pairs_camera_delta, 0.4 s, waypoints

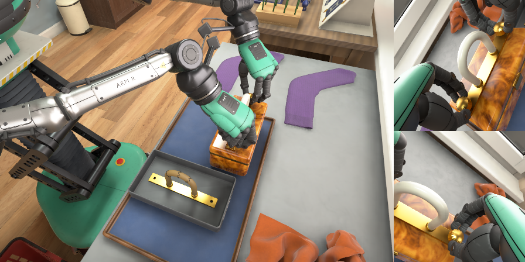R 82 16 526, 4 62 78, 91 31 -28, 17, tips 15 30 124, 23 61 125, 7 63 125, -10 43 56, -22 42 51. L 141 -95 616, 3 62 78, -53 -65 54, 16, tips 15 -32 124, 24 -63 126, 6 -63 125, -10 -43 56, -22 -42 51. Camera 1270, -3 -63 -78

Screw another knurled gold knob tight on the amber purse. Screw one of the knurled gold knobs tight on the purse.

R: position x=-1 y=+0 z=+1 rotation rx=+0.3 ry=+14.3 rz=+18.4 grip=+1 thumb thumb_x=+0 thumb_y=-1 thumb_z=+0 index index_x=+0 index_y=+1 index_z=+0 middle middle_x=+0 middle_y=+1 middle_z=+0 ring ring_x=+0 ring_y=-1 ring_z=+0 little little_x=+0 little_y=+0 little_z=+1 | L: position x=-1 y=+1 z=+0 rotation rx=+0.1 ry=+9.8 rz=+12.2 grip=+1 thumb thumb_x=+0 thumb_y=+2 thumb_z=+0 index index_x=+0 index_y=-1 index_z=+0 middle middle_x=+0 middle_y=-1 middle_z=+0 ring ring_x=+0 ring_y=+0 ring_z=+0 little little_x=+1 little_y=+1 little_z=+0
